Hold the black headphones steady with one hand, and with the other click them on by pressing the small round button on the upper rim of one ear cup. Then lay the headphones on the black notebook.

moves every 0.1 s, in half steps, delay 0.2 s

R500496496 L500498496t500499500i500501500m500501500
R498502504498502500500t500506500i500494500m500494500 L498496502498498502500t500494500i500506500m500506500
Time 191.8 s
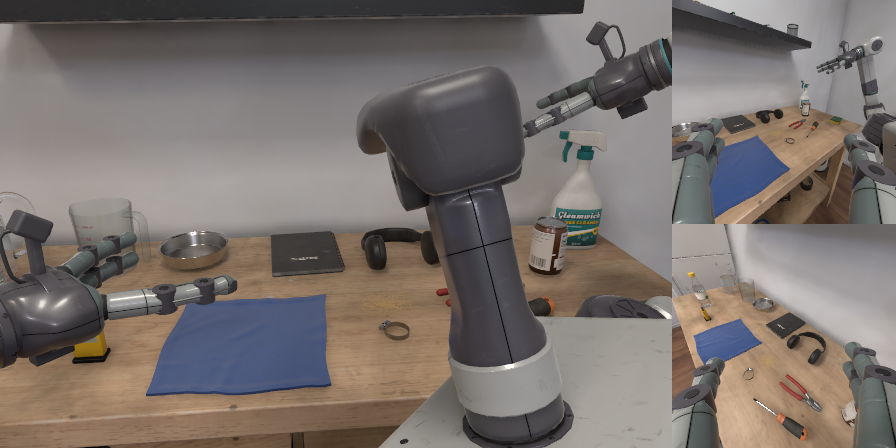C522 R573536437431550553557491582126t500425646i512574647m488574647e653590390 L458557362559507581581499441126t500575645i512426647m488426647e415627258

R493512514496506498500t500512500i500489500m500489500 L496494508494496504500t500488500i500512500m500512500
R491524526494512498500t500511500i500489500m500489500 L491494516490496503500t500489500i500511500m500511500
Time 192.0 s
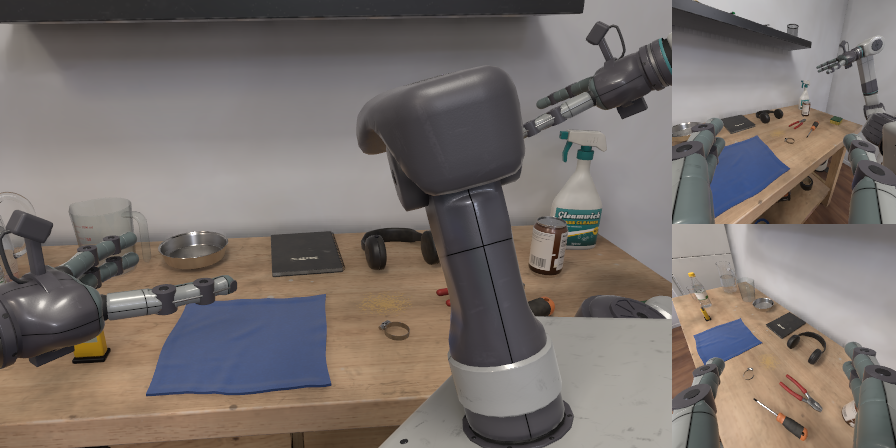C522 R573536437431550553557491582126t500425646i512573647m488573647e653590390 L458557362558507581581499442126t500574646i512427647m488427647e415627258

R486534535494516498500t500509499i500490499m500490499 L489494519488494505500t500491500i500511500m500511500
R483540545492518496500t500507500i500489500m500489500 L487492525486492507500t500493500i500511500m500511500
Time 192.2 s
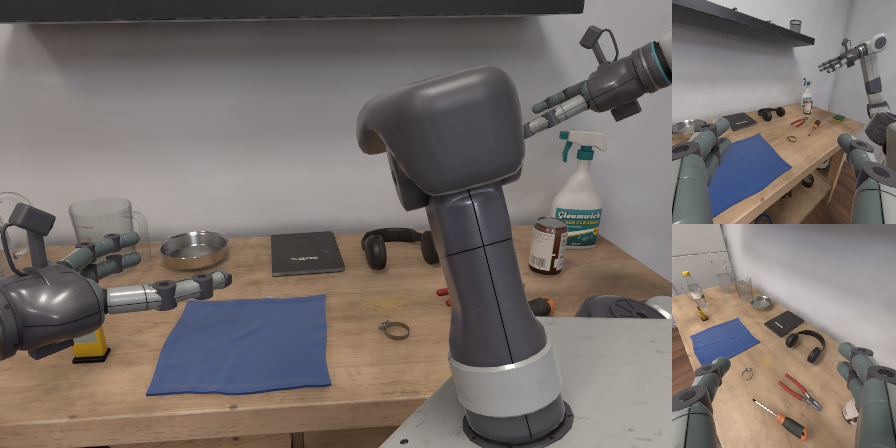C522 R572538439434552554559492580114t500434646i512565647m488565647e653590390 L457557363557511581582498443114t500566646i512435647m488435647e414625258

R481542549490518495500t500506500i500489500m500489500 L486490527483492509500t500494500i500511500m500511500
R479548553488522495500t500506500i500488500m500488500 L484490531481490509500t500494500i500511500m500511500
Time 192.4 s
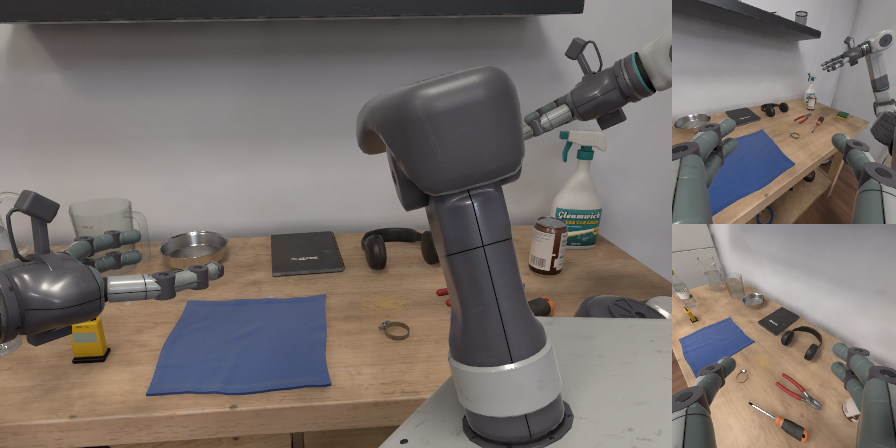C522 R570542444438554557564493577102t500439646i512559647m488559647e653589389 L455557366555516582583497445103t500561646i512441647m488441647e412621260

R479550555488524495500t500506500i500489500m500489500 L482490533481490509500t500494500i500511500m500511500
R479552557488524495500t500507500i500490500m500490500 L480490535479490511500t500493500i500510500m500510500
